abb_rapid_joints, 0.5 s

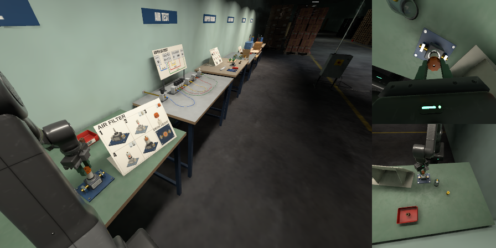R joints 4 32 93 0 55 134, 505 -94 122, 0 0 -100, 68 -74 0, 32. Torso joints 479. Base. Camera -113 -69 677, 51 -63 -58, -77 -63 0
MoveAbsJ [3.7,31.5,93.2,0.1,55.3,133.7], vmax, fine, tool0;
g_MoveTo 31.7;
Set_torso [479.2];
Set_base [0.0,0.0,0.0];

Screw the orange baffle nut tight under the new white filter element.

MoveAbsJ [3.7,31.5,93.2,0.1,55.4,134.7], vmax, fine, tool0;
g_MoveTo 55.7;
Set_base [0.0,0.1,0.0];
